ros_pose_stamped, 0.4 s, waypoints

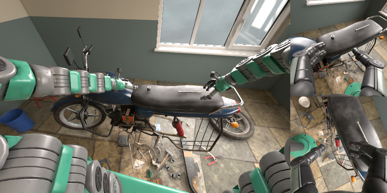R 610 -202 1033, 25 45 -86, 96 -24 15, 57, tips 0 -43 143, 12 30 132, -12 30 132. L 567 234 1051, 76 -38 -53, -42 -90 5, 67, tips 0 44 146, 12 -40 147, -12 -40 147. Camera 30 19 1496, 70 16 -69, 23 -97 0
right_pose: {position: {x: 0.6101, y: -0.2015, z: 1.0332}, orientation: {x: -0.749, y: -0.606, z: -0.248, w: 0.102}}
right_gripper: {position: 0.0565}
right_thumb: {thumb_x: 0.0000, thumb_y: -0.0434, thumb_z: 0.1431}
right_index: {index_x: 0.0115, index_y: 0.0302, index_z: 0.1317}
right_middle: {middle_x: -0.0115, middle_y: 0.0302, middle_z: 0.1317}
left_pose: {position: {x: 0.5666, y: 0.2336, z: 1.0506}, orientation: {x: 0.856, y: -0.179, z: 0.468, w: 0.126}}
left_gripper: {position: 0.0673}
left_thumb: {thumb_x: 0.0000, thumb_y: 0.0441, thumb_z: 0.1460}
left_index: {index_x: 0.0115, index_y: -0.0402, index_z: 0.1469}
left_middle: {middle_x: -0.0115, middle_y: -0.0402, middle_z: 0.1469}

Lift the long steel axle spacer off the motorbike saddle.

right_pose: {position: {x: 0.6958, y: -0.1674, z: 0.9756}, orientation: {x: -0.726, y: -0.670, z: -0.155, w: 0.017}}
right_gripper: {position: 0.0348}
right_thumb: {thumb_x: 0.0000, thumb_y: -0.0277, thumb_z: 0.1296}
right_index: {index_x: 0.0115, index_y: 0.0237, index_z: 0.1311}
right_middle: {middle_x: -0.0115, middle_y: 0.0237, middle_z: 0.1311}
left_pose: {position: {x: 0.6525, y: 0.2058, z: 0.9802}, orientation: {x: 0.888, y: -0.110, z: 0.440, w: 0.076}}
left_gripper: {position: 0.0517}
left_thumb: {thumb_x: 0.0000, thumb_y: 0.0329, thumb_z: 0.1444}
left_index: {index_x: 0.0115, index_y: -0.0319, index_z: 0.1457}
left_middle: {middle_x: -0.0115, middle_y: -0.0319, middle_z: 0.1457}
